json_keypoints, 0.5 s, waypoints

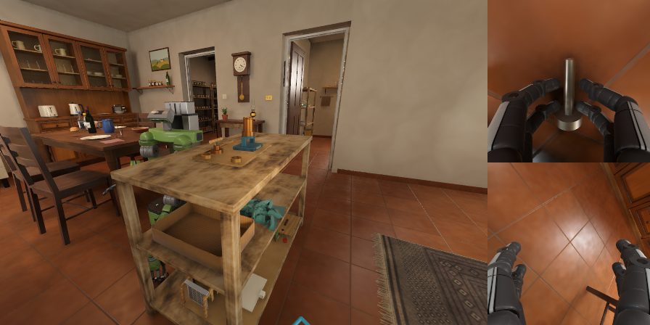R 452 -105 469, 70 0 -71, 59 -55 58, 126, tips 18 -74 147, 18 74 147, -18 74 147, -18 -74 147. L 492 304 26, -6 8 -99, -82 -57 0, 24, tips 19 21 146, 18 -19 146, -18 -20 146, -18 20 146. Base. Camera 1038 1247 1083, -83 -47 -30, -49 87 -2
{"right": {"points": [367.1, -105.4, 554.4, 408.3, -64.4, 426.4, 494.9, -145.3, 511.8], "thumb": [18.4, -73.9, 146.7], "index": [18.4, 73.7, 146.7], "middle": [-18.4, 73.7, 146.7], "ring": [-18.4, -73.7, 146.7]}, "left": {"points": [498.5, 294.1, 145.5, 473.3, 291.5, 26.1, 509.8, 316.8, 26.1], "thumb": [18.5, 20.8, 146.0], "index": [18.4, -19.5, 145.7], "middle": [-18.4, -19.7, 145.8], "ring": [-18.4, 19.6, 145.8]}, "base": [0.0, 0.0, 0.000]}

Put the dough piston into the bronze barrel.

{"right": {"points": [367.2, -105.7, 555.3, 408.3, -64.5, 427.4, 495.0, -145.5, 512.7]}, "left": {"points": [498.5, 294.2, 137.9, 475.1, 292.9, 18.5, 508.4, 315.8, 18.5], "thumb": [18.5, 16.6, 146.4], "index": [18.4, -15.6, 146.6], "middle": [-18.4, -15.3, 146.7], "ring": [-18.4, 17.2, 146.7]}, "base": [0.3, 0.0, 0.000]}
